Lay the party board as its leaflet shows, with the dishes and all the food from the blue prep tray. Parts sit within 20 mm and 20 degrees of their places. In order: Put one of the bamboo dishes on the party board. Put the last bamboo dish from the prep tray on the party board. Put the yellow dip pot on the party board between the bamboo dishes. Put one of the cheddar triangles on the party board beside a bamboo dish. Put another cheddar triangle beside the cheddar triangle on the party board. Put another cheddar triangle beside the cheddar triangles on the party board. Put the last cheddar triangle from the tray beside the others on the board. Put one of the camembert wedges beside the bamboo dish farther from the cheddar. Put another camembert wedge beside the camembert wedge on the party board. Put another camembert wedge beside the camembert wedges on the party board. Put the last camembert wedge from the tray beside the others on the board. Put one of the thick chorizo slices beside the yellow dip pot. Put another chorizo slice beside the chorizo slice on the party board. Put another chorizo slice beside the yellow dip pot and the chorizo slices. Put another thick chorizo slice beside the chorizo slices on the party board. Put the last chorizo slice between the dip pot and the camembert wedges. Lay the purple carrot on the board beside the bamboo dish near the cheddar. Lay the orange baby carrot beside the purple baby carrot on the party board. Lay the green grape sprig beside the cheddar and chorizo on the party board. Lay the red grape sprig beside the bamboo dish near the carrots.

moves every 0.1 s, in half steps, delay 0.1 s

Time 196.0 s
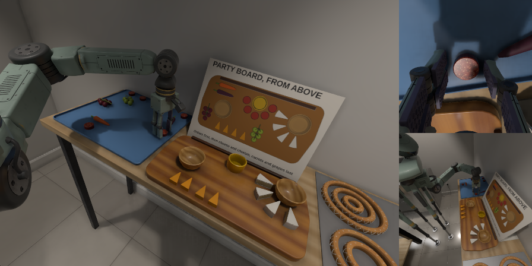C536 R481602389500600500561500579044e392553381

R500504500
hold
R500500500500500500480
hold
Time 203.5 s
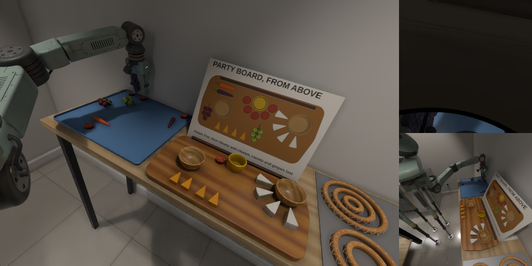C536 R444593452507599514595498469040e382556378

R500522500
R500532500
R500534500
R500526500
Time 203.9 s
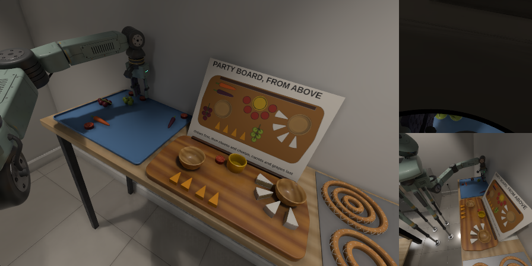C536 R444600452507599514595498469040e381559378

R500516500
hold
hold
R500500500500500500485
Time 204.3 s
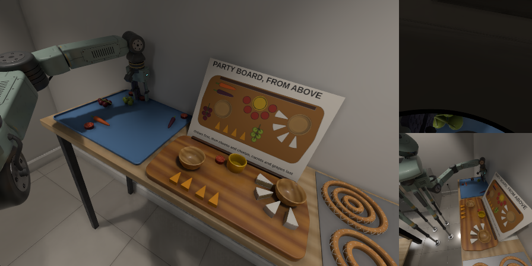C536 R444602452507599514595498469040e381560378

hold
hold
hold
hold
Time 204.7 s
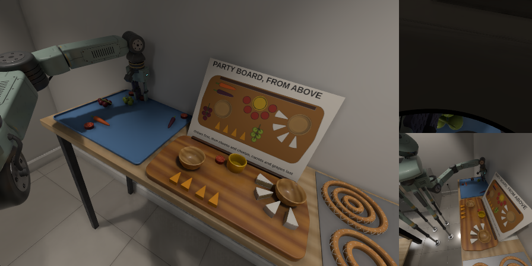C536 R444602452507599514595498469030e381560378

hold
R500500500500500500494
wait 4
R500488500
R500472500
R501452498
